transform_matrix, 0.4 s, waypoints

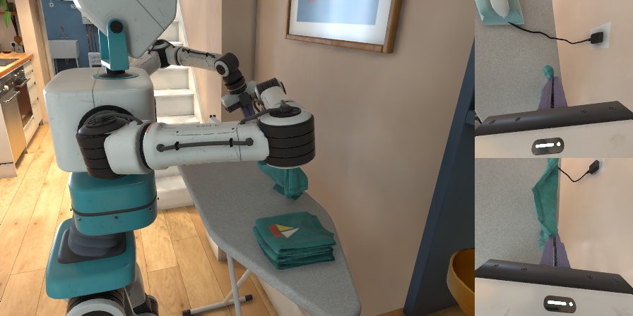R 526 3 1053, 43 38 -82, 89 -7 44, 4. L 520 249 1056, 44 1 -90, 90 2 44, 3. Base. Camera 85 -860 1434, 29 88 -38, 95 -30 2
right matrix: -0.110 0.895 0.433 0.526 0.923 -0.069 0.379 0.003 0.369 0.441 -0.818 1.053; gripper: 0.004
left matrix: -0.024 0.898 0.440 0.520 1.000 0.022 0.010 0.249 -0.001 0.440 -0.898 1.056; gripper: 0.003
base: 0.000 0.000 0.000

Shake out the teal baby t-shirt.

right matrix: -0.107 0.921 0.374 0.482 0.901 -0.069 0.428 0.004 0.420 0.382 -0.823 1.004; gripper: 0.005
left matrix: -0.023 0.930 0.368 0.476 1.000 0.020 0.014 0.252 0.005 0.368 -0.930 1.019; gripper: 0.001
